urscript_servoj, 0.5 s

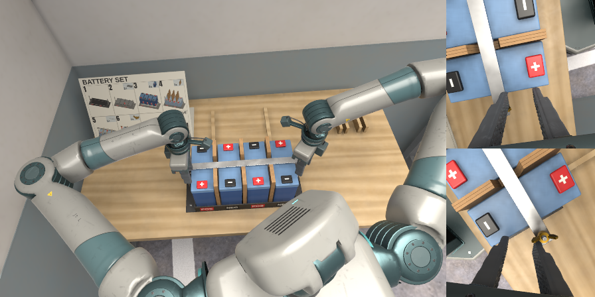R joints 117 45 -119 138 -84 70 47, 423 -207 196, 0 0 -100, 64 -76 1, 41. L joints 90 41 -86 124 92 -93 -20, 492 165 195, 0 0 -100, -97 23 0, 41. Torso joints 678. Base. Camera -12 107 1072, 55 -7 -84, -22 -97 -6
servoj([2.0504, 0.7794, -2.0800, 2.3999, -1.4616, 1.2246, 0.8163]) # right
rq_move(174) # right
servoj([1.5771, 0.7157, -1.5090, 2.1690, 1.6034, -1.6221, -0.3453]) # left
rq_move(174) # left
set_torso([0.678])
set_base([0.000, 0.000, 0.0000])

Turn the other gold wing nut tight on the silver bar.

servoj([2.0106, 0.7103, -2.0541, 2.2729, -1.4332, 1.2258, 0.6243]) # right
rq_move(175) # right
servoj([1.5820, 0.7978, -1.5232, 2.1229, 1.6049, -1.6138, -0.3444]) # left
rq_move(175) # left
set_torso([0.679])
set_base([0.000, 0.000, 0.0006])
